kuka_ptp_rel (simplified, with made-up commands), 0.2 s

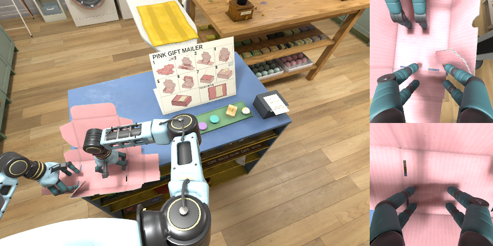R joints 72 21 -98 95 71 -78 -9, 413 -24 817, 0 0 -100, 6 100 0, 60, tips 18 -38 131, 19 38 131, -19 37 131, -19 -39 131. L joints 10 31 -23 117 52 -98 36, 385 135 842, -2 -36 -93, -100 6 -1, 48, tips 19 32 131, 19 -32 131, -19 -32 131, -19 32 131. Torso joints 710. Base. Camera 26 -212 1627, 53 -17 -83, -27 -96 2

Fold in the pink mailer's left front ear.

R: GRIP(45.6)
L: PTP_REL {A1 -0.97, A2 -0.87, A3 -1.79, A4 1.37, A5 -1.72, A6 0.38, A7 1.77}
L: GRIP(48.0)
